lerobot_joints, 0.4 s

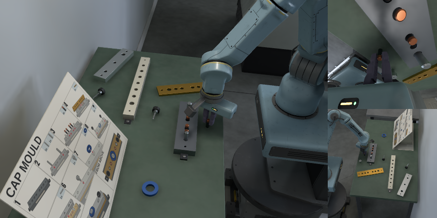R joints -56 27 -28 126 14 38 117, 390 220 31, 0 0 -100, 90 -44 -1, 10. Torso joints 295. Camera 470 983 724, 6 -75 -66, -99 -12 5
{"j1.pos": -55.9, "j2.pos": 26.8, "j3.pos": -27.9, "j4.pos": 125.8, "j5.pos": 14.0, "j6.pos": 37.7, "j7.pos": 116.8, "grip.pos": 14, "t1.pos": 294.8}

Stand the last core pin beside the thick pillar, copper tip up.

{"j1.pos": -56.2, "j2.pos": 25.1, "j3.pos": -29.3, "j4.pos": 124.1, "j5.pos": 10.6, "j6.pos": 41.4, "j7.pos": 116.1, "grip.pos": 0, "t1.pos": 294.9}
